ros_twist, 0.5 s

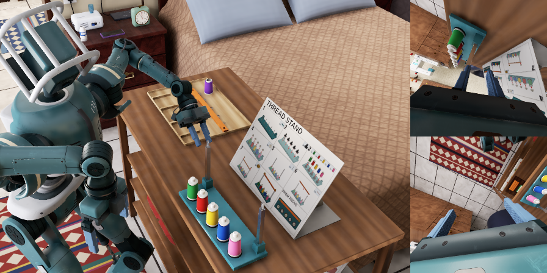R 414 -290 368, 0 0 -100, 0 100 0, 110. L 344 348 158, 63 -45 -63, 47 87 -15, 36. Base. Camera 953 -899 1220, -35 72 -60, 90 43 0

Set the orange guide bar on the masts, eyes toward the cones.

right_twist: {linear: {x: 0.000, y: 0.000, z: 0.000}, angular: {x: 0.00, y: 0.00, z: 0.00}}
right_gripper: {position: 0.110}
left_twist: {linear: {x: -0.034, y: 0.191, z: -0.029}, angular: {x: -0.48, y: 0.78, z: 0.84}}
left_gripper: {position: 0.036}
cmd_vel: {linear: {x: 0.000, y: 0.000}, angular: {z: 0.000}}
